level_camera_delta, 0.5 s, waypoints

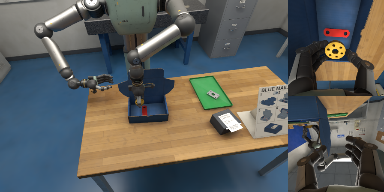R -258 707 802, 99 9 6, -6 1 100, 51, tips 0 -35 145, 23 34 147, 0 33 147, -23 34 147. L -62 746 668, 1 100 -1, 5 -1 -100, 51, tips 0 33 145, 23 -28 145, 0 -36 147, -23 -28 146. Base. Camera 869, -3 72 69, 100 4 0

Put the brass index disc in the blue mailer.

R500500500500500500501t500500500i500500500m500499500r500500500 L481573496499500500485t500490498i500503500m500513498r500501499 B500500500
